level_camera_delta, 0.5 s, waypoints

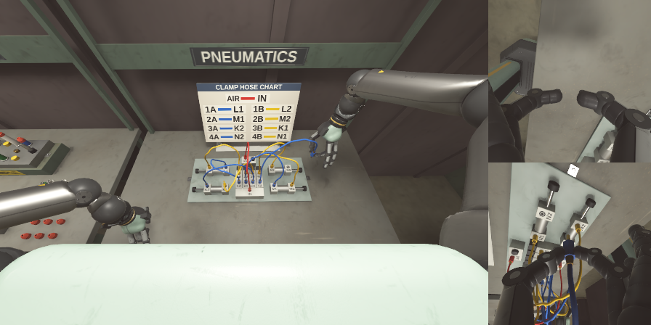R 314 584 429, -26 94 -21, 50 -6 -86, 8, tips 0 -14 143, 23 78 145, 0 11 145, -23 81 144. L -387 695 137, -1 100 0, -19 0 98, 16, tips 0 18 129, 23 -101 131, 0 -16 130, -23 -103 129. Base. Head 0 57. Camera 818, 0 84 54, 100 0 0

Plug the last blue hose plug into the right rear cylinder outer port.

R469570553505483504492t500529484i500500500m500459469r500500500 L500500500500500500499t500499500i500498499m500500500r500501500 B500500500
